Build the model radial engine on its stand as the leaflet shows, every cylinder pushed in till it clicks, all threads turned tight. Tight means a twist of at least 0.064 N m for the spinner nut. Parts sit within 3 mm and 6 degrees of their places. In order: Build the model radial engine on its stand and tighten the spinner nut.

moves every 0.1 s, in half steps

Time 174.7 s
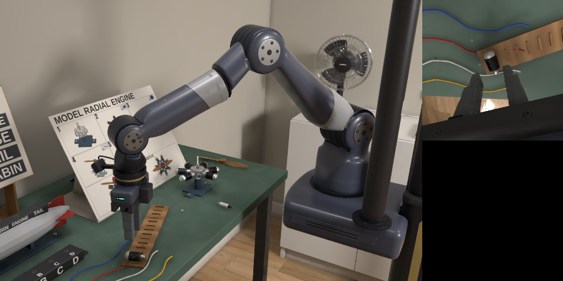C521 R457640471500600501519499598031e525543502

R500536500498492499500
R501516503500498500500
hold
hold
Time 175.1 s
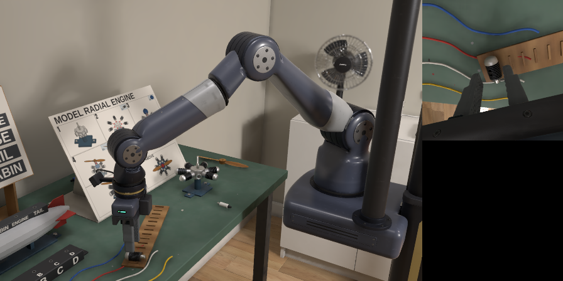C521 R457647470500600500512500599031e523545501

hold
hold
R502518501
R502536501
R504538502
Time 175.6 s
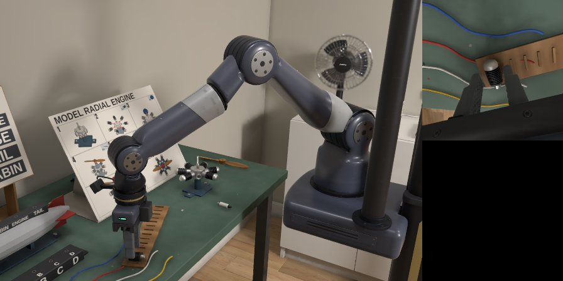C521 R457652470500600500513500599031e522547501

R504528502499500502469
R502514501
hold
hold
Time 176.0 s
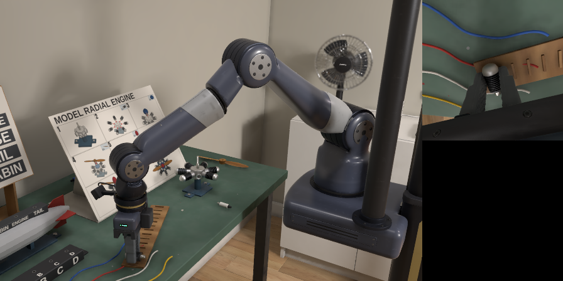C521 R457655470499600500513500599020e521549500

R501498503
hold
R502496501
R502486501
R504468502500498500500
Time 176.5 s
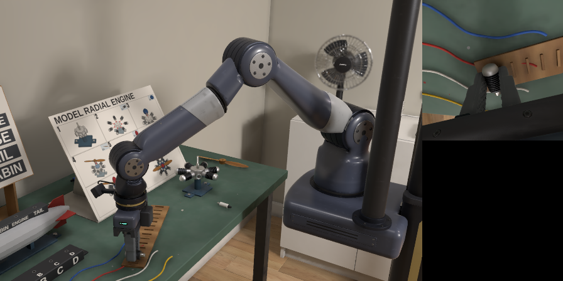C521 R457653471499600500512500599020e521548501

R507442509500486500500
R513422521500472500500
R528422551501456498500
R541434581500440500500
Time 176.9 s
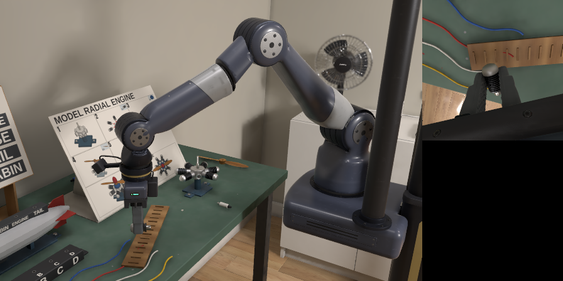C521 R461638478500600500486500599020e527538505

R552458601500430500500
R558480608501424498500
R560494613503418499500
R560498613502416501500
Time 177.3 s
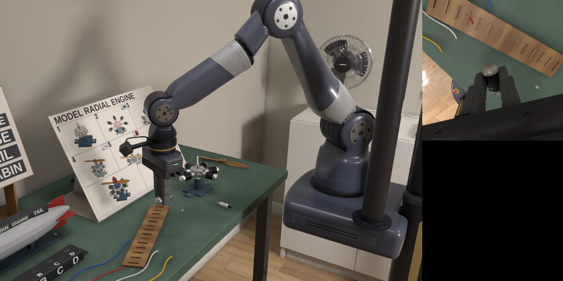C521 R473634502499600500434500575020e537525518

R560498613502416501500
R559498615500416500500
R559502615501418498500
R557506611502426501500
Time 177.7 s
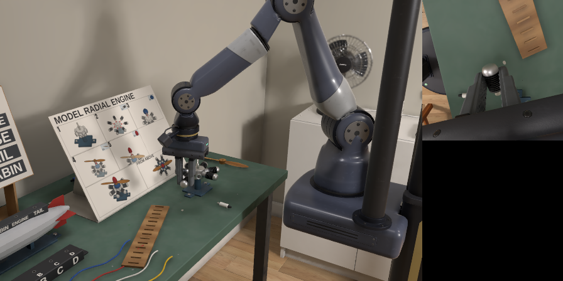C521 R486635526500600499403500523020e546517530

R553514604502436501500
R548522590502448501500
R530536561503466499500
R514544534503482499500
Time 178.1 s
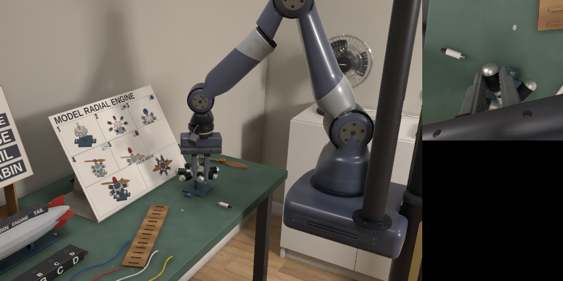C521 R495641542500600500401500490020e548516538

R503534519
R500516515
R501504509
hold
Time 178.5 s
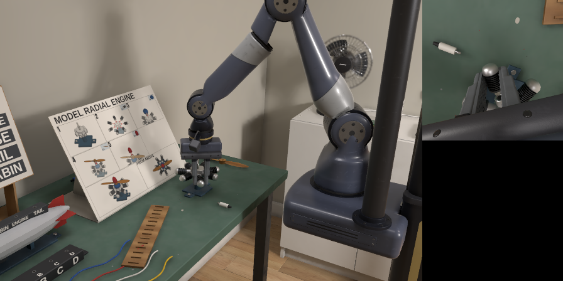C521 R494645545500600500401500488020e545518539

R502498501
hold
R501498503
R500498504
R499498508
R500498511
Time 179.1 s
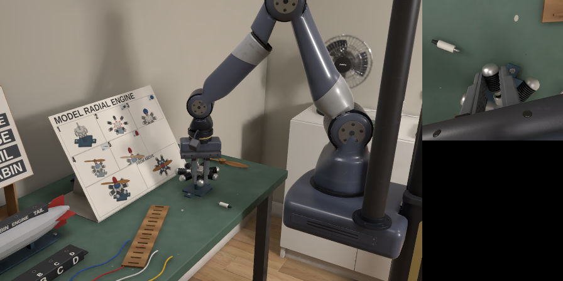C521 R494644546500600500401500488020e545518540

R500498511
R499498513
R499498517
R500498520
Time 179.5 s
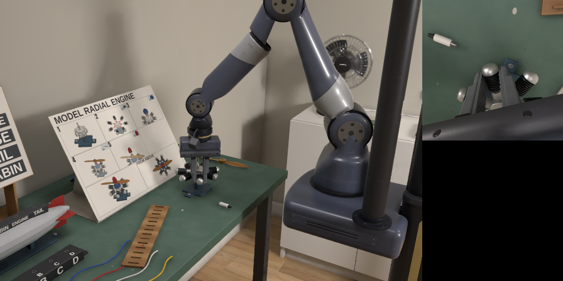C521 R494644549500600500401500488020e544518541

R499498517
R498498519
R499498522502498501500
hold
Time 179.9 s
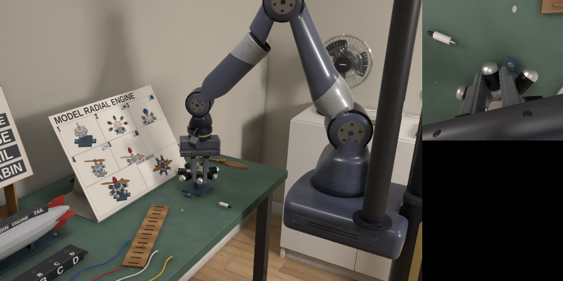C521 R494644550500600498401500488020e544518542

hold
R501498509
R502498501
R502498496
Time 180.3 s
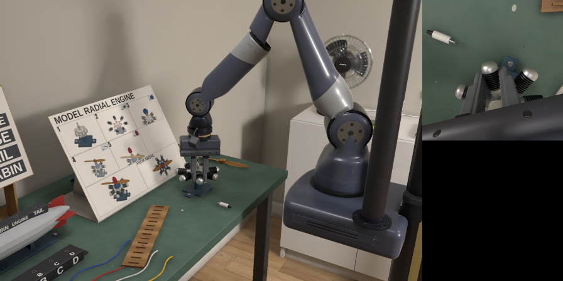C521 R494644550500600499401499488020e544518542

R503498493
R503498493
hold
hold
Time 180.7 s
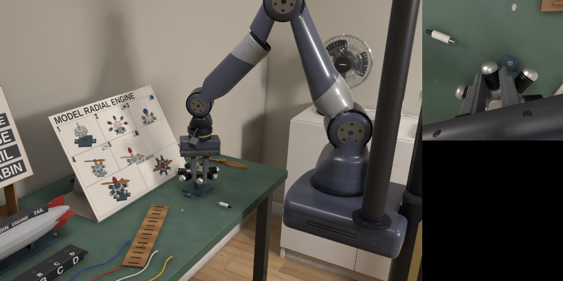C521 R494644550500600500401500488020e544518541

R503498493498500499510
R503498493498500499508
R502498496500500500500
hold
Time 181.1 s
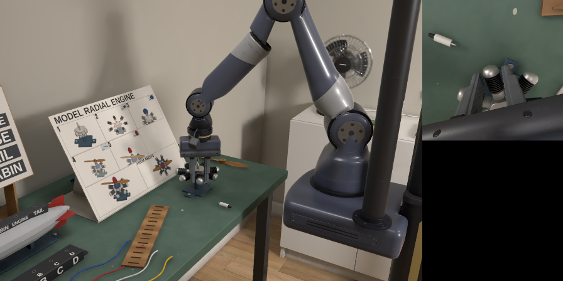C521 R494644548500600500401500488028e544518541

R502486501
R502464501
R502440501
R502420501
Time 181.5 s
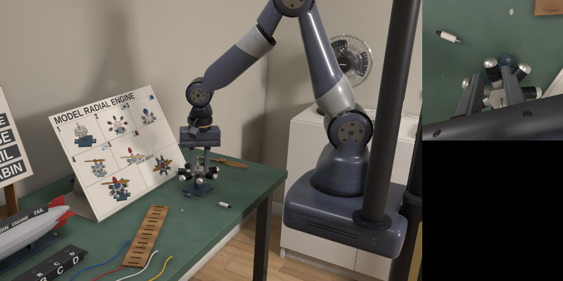C521 R494635548500600500401500488028e549515540

R504420502
R504436502
R502462501
R502484501
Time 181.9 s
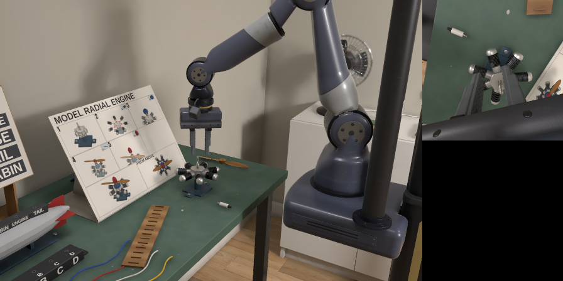C521 R494624549500600500401500488028e559511539

hold
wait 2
B499496506
B496488516
B494480527
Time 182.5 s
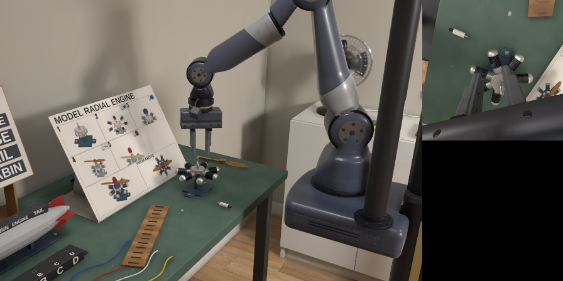C521 R495623547500600500401500486028e560511540

B492472537
R502498501 B490464547
B488457557
B488453563
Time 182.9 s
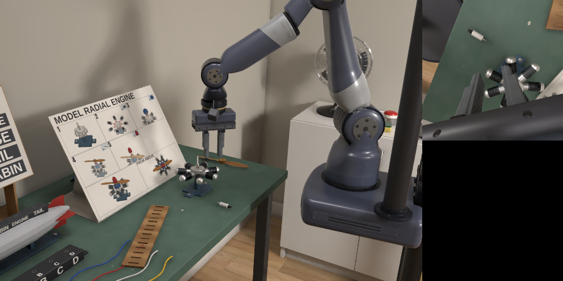C521 R505623543500600500404500472028e570511545

B487449569
B486444575
B486442577
B485440579
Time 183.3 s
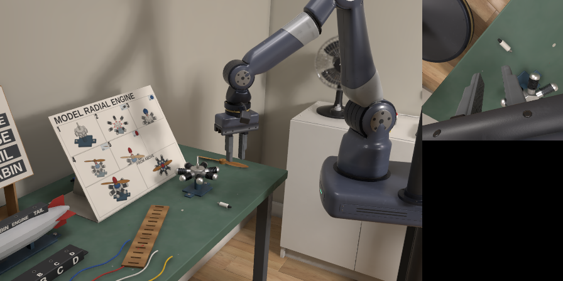C521 R520623539500600500412500452028e584511555

B485442578
B486443577
B487446572
B487449568
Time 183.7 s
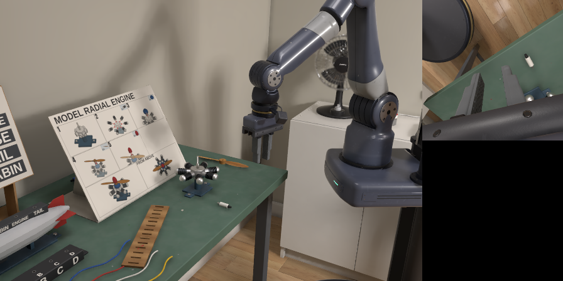C521 R537623538500600500426500433028e595511568

B488455560
B490461552
B491468543
B493476533
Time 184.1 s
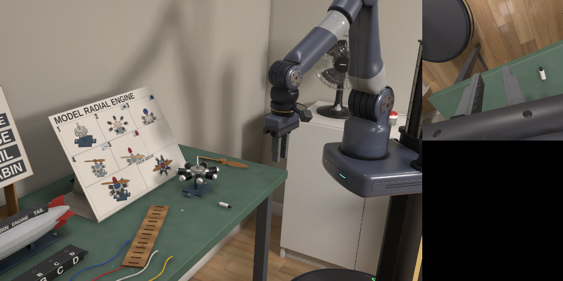C521 R549623540500600500438500422028e601511579

B495484522
B498492511
B500492508
B502481518
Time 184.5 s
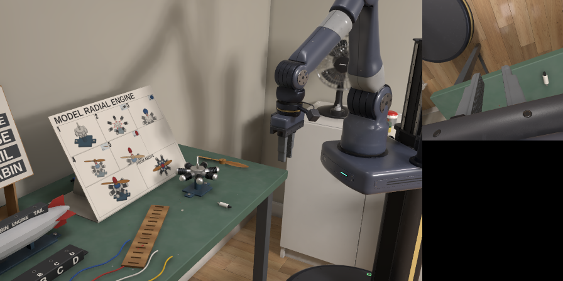C521 R552623541500600500442500419028e603511582

B503465533
B505454544
B506449548
B505453546
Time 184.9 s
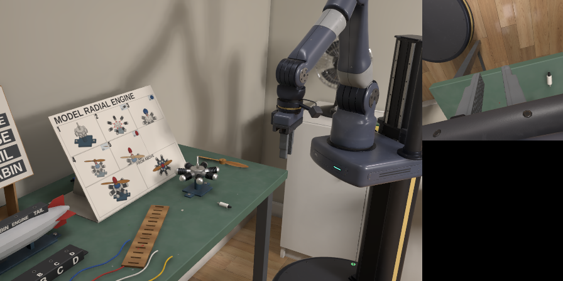C521 R553623548500600500452500412028e599511595

B504463536
B502478522
hold
hold
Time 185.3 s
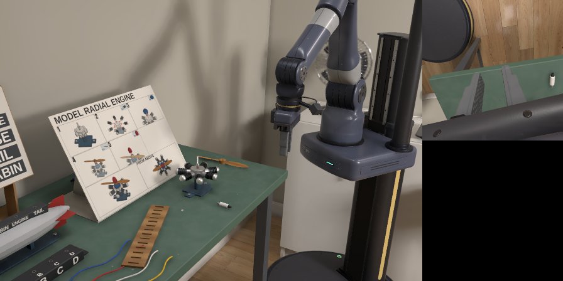C521 R553623552500600500458500409028e596511601

hold
hold
hold
hold
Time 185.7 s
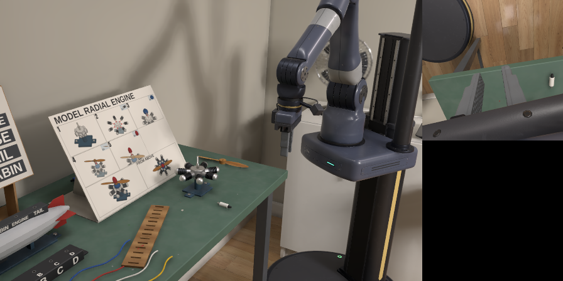C521 R554623551500600500458500409028e596511601

hold
R490500513500504500526
R477504527500508500500
R460508548500516500500
R443510567500526500500
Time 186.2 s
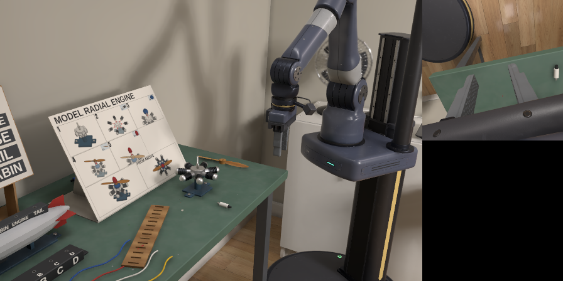C521 R549624556500600500452500412049e594511603

R426512586500536500500
R418516595500544500500
R413516600500550500500
R413516602502554501500
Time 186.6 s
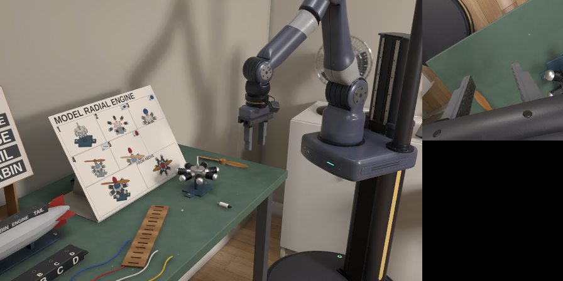C521 R532627576501600499427500431054e586512608

R413516602502558501500
R412516599502558501500
R412516599502560501500
R411516601501562503500
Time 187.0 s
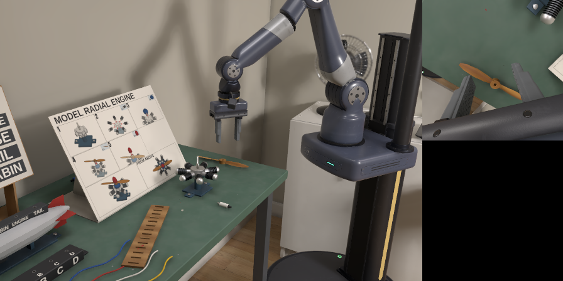C521 R513631597501600499405501469054e573517614

R409514596501562503500
R404512592502562501500
R399508587502562501500
R395506583502560501500
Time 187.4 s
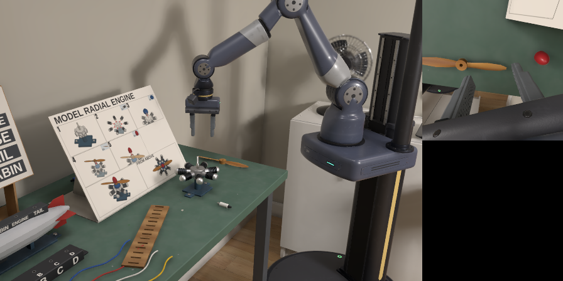C521 R492634617500600500401500515054e560525622

R391504577502556501500
R389504572500554500500
R388512567499550502500
R395526562501546503500
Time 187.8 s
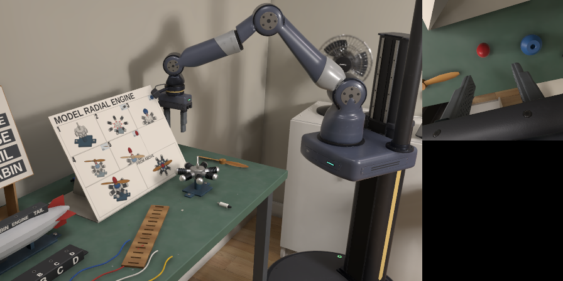C521 R468635633501600499415501553054e544541629

R420546548502538501500
R448558530502526501500
R475552513501516503500
R492536503
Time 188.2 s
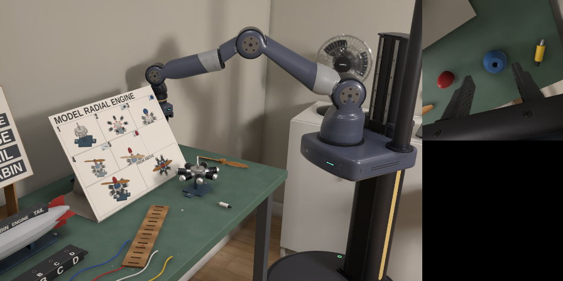C521 R455647641501600500429500570054e534558633

R502516501499502502500
hold
R503498499
hold
hold
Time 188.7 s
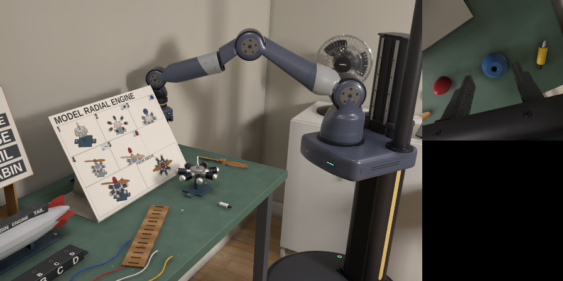C521 R455649641500600500430500571054e533559633

hold
R503496499
hold
R503498499
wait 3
R501518503
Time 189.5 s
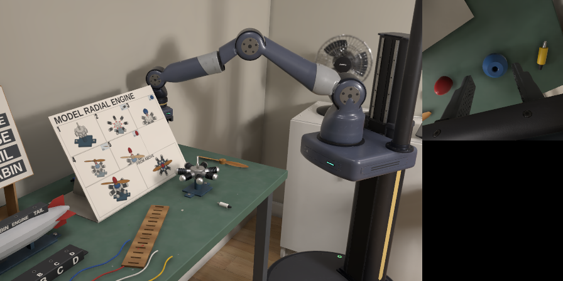C521 R455649641500600500430500571054e533559633

R499538506
R499542506
R499530502500500500460
R502514501500500500460
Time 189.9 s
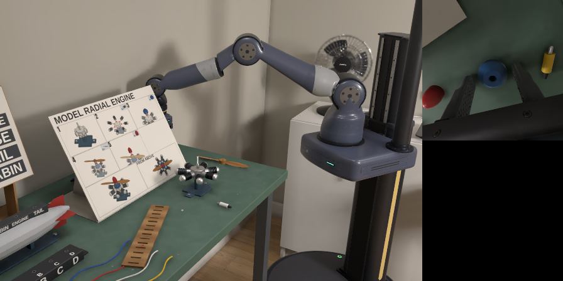C521 R455657642500600500430500571050e531564634

R503502499502500501460
R502498501502500501460
hold
R502498501
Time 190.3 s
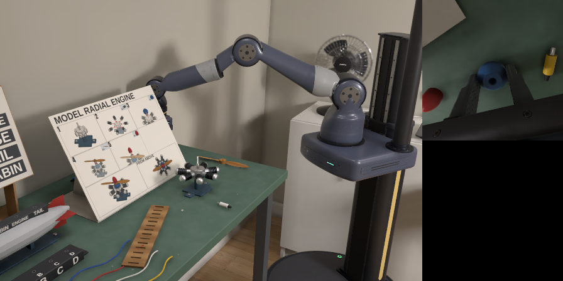C521 R454657642500600500430500571039e531564633

R503496499
R503484499
R503466499
R507440499
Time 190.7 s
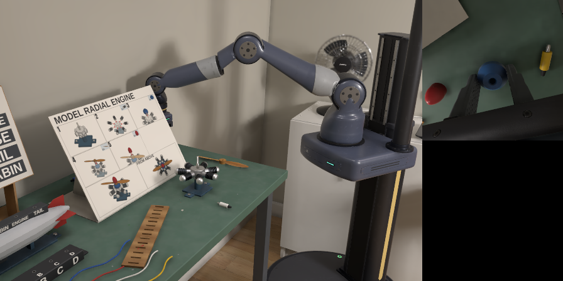C521 R455652641500600500430500571039e532562633

R513418495498502499500
R532402481
R555402467500504500500
R579416453500506500500
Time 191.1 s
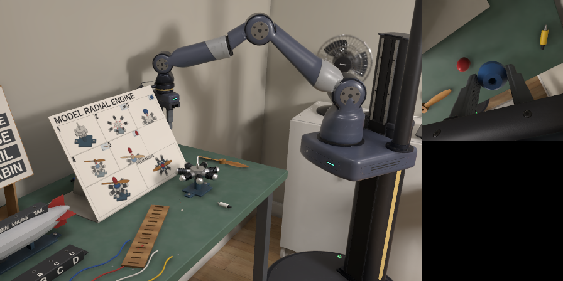C521 R463633636499600500431500573039e540546631

R593436442500506500500
R591454426501506498500
R581466408501506498500
R561480393499506497500
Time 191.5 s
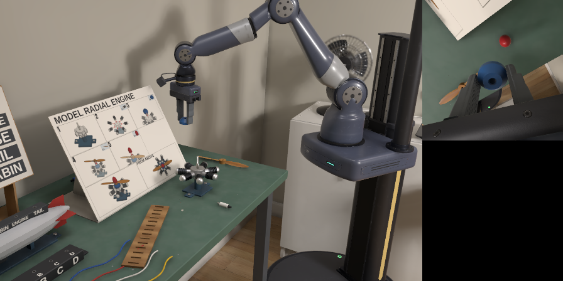C521 R480624622500600501434499576039e556528624

R545488385498506499500
R531494376498506499500
R524498373500506500500
R521500374500506500500
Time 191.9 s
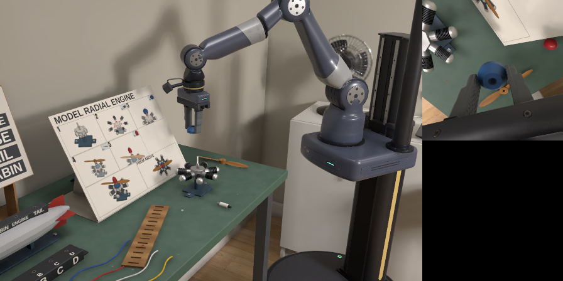C521 R488622592500600501439499579039e561525612

R521500376498504499500
R520502382498504499500
R518506397
R516512418497502501500
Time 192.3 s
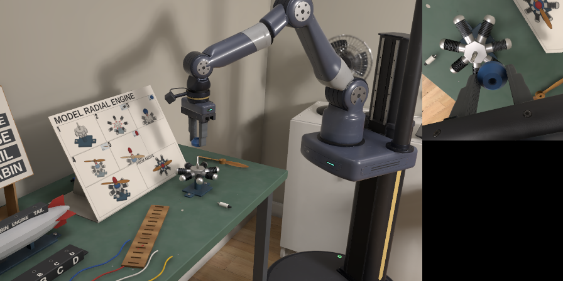C521 R492624567500600501441500580039e561528601

R511516439497502501500
R505516467500502500500
R503514488
R502506501
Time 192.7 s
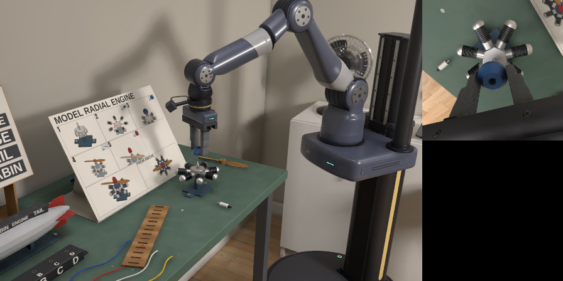C521 R492627561500600500442500581039e560531596

hold
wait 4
R501500503
hold
hold
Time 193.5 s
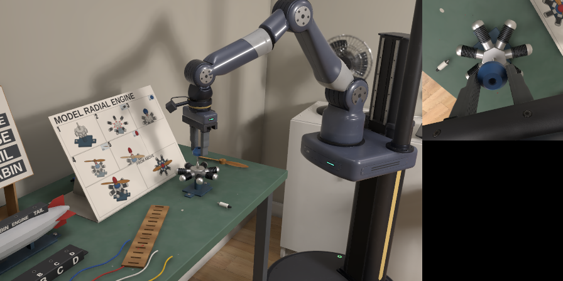C521 R492627561500600500442500581039e560531596

R501498503
hold
R501498503
R498498504
R494500504
R496504505
